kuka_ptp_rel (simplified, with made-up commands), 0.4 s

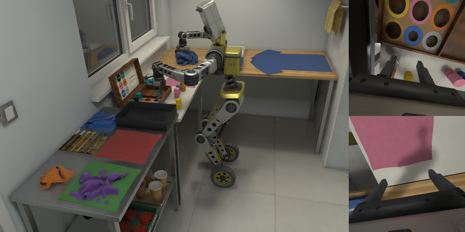R joints 98 72 -90 114 95 -96 -48, 386 -320 142, 0 0 -100, 100 0 0, 110. L joints 87 78 -84 110 90 -93 33, 386 373 108, 0 1 -100, 0 -100 -1, 54. Torso joints 350. Base. Camera -242 2148 959, 25 -84 -48, -96 -26 -5

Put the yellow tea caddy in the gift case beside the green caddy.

L: PTP_REL {A1 -1.49, A2 9.01, A3 1.14, A4 15.23, A5 0.96, A6 0.82, A7 6.25}
